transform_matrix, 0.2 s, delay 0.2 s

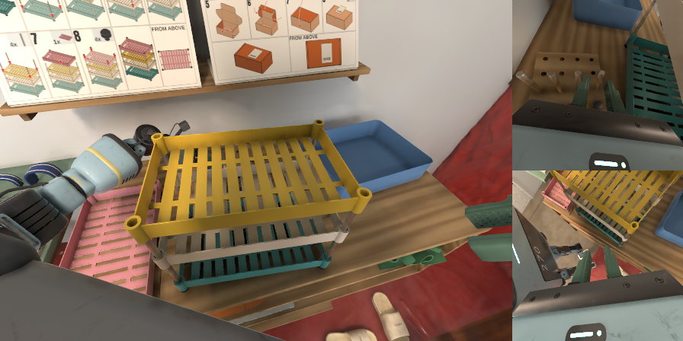R 297 -147 459, 15 55 -82, 96 -27 0, 24. L 621 292 128, 35 -74 -57, -90 -43 0, 28. Base. Head 15 46. Camera 161 21 623, 67 18 -72, 26 -97 0
right matrix: 0.225 0.962 0.154 0.297 0.790 -0.273 0.549 -0.147 0.570 -0.002 -0.821 0.459; gripper: 0.024
left matrix: 0.247 -0.903 0.352 0.621 -0.518 -0.430 -0.740 0.292 0.819 0.000 -0.573 0.128; gripper: 0.028
base: 0.000 0.000 0.000
head: 0.261 0.801

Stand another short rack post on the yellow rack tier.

left matrix: 0.242 -0.903 0.354 0.626 -0.524 -0.429 -0.736 0.266 0.816 -0.008 -0.577 0.104
